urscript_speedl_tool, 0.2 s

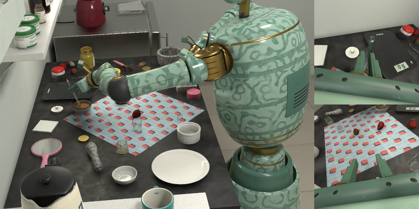R 49 911 1858, -69 56 -46, -56 0 83, 44. L -388 922 1772, -77 50 39, 46 1 89, 11. Base. Camera 1016, -2 49 87, 100 3 0

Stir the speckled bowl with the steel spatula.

speedl(in_tool([0.000, 0.000, 0.000, 0.00, 0.00, 0.00]), a=5) # right
rq_move(152) # right
speedl(in_tool([-0.010, -0.077, -0.010, 0.00, 0.00, 0.00]), a=5) # left
rq_move(240) # left
set_base([0.000, 0.000, 0.00])
